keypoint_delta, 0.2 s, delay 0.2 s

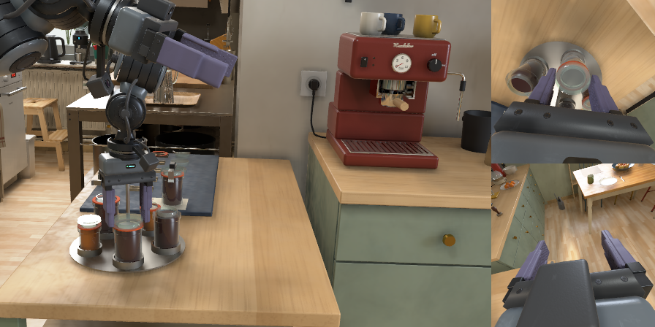R -28 75 669, 93 36 -8, -8 -1 -100, 94. L -207 399 987, 0 100 0, -89 0 -45, 57. Base. Camera 1302, 1 28 96, 100 -4 0

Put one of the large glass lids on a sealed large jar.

R500500500 L500500500489500495511500505 B500500500
